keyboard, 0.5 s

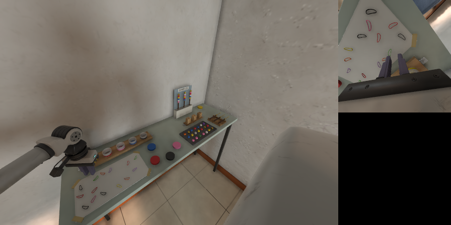R -366 499 307, -1 100 0, -100 -1 -5, 19. Base. Camera 550, 0 51 86, 100 0 0

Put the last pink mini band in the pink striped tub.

> d46 f21 s77 e8
